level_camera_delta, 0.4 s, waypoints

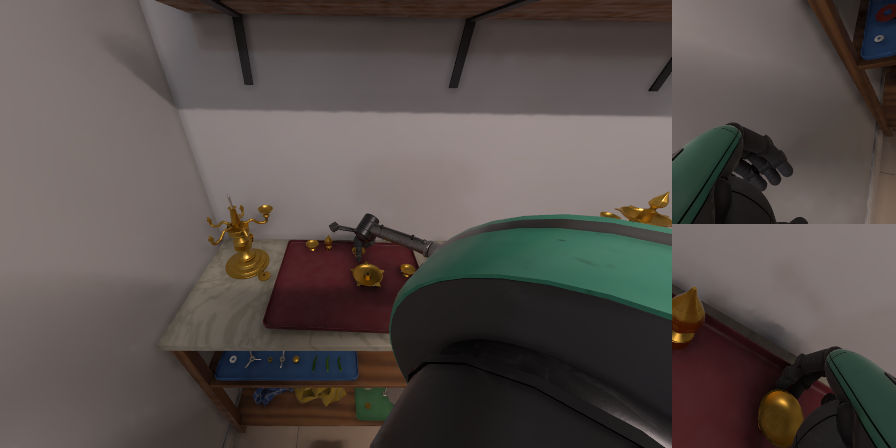R 98 578 644, 0 100 0, 15 0 99, 60, tips 15 9 124, 24 85 126, 6 85 126, -10 41 66, -21 39 59. L -346 616 -73, -1 100 -5, 68 -3 -73, 39, tips 15 -20 124, 21 -74 125, 4 -74 126, -12 -75 122, -28 -76 109. Base. Head -46 34. Camera 603, 1 57 82, 100 -1 0

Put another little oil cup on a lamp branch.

R500504500499501500493t500505500i500495500m500495500r500500499l500500499 L499500500t500500500i500500500m500499499r500500500l500500500 B500500500 E504500
